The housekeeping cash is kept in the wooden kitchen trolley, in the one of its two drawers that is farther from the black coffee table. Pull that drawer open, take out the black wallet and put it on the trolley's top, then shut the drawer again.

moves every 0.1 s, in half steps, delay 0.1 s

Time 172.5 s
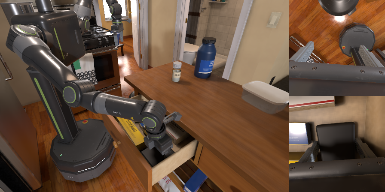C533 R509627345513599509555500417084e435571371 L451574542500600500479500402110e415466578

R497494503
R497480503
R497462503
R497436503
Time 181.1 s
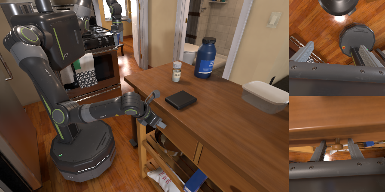C533 R513621381553577535555500417051e415598375 L451574542500600500479500402110e415466577

R472490483501500498540
R445482466500500500540
R426466452500500500540
R421452450500500500540 L494498502
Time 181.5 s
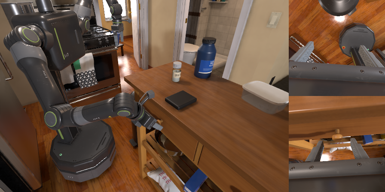C533 R503616374554576536555500417079e405598366 L451574542500600500479500402110e415466577

R429446454500500500531
R447456467
R465472481 L499500502
R483486492
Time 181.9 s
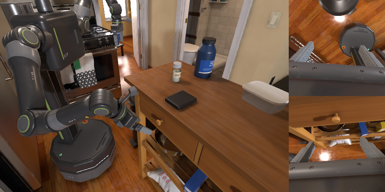C533 R491607366554576535555500416110e394593355 L451574542500600500479500402110e415466578

hold
hold
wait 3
R500498500
hold
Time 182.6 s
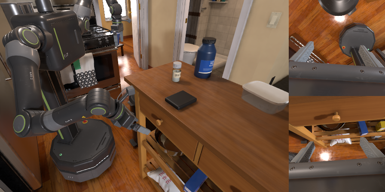C533 R491607366554576536555500417110e394592354 L451574542500600500479500402110e415466578

R500498500
hold
hold
hold
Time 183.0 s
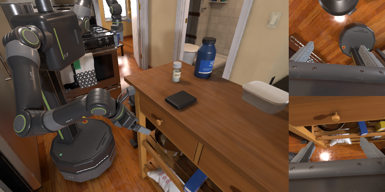C533 R491607366554576536555500417110e394592354 L451574542500600500479500402110e415466578

hold
hold
hold
hold
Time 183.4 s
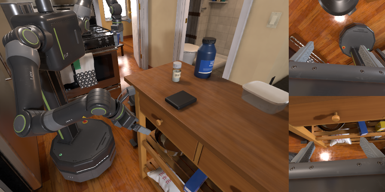C533 R491607366554576536555500417110e394592354 L451574542500600500479500402110e415466578

done
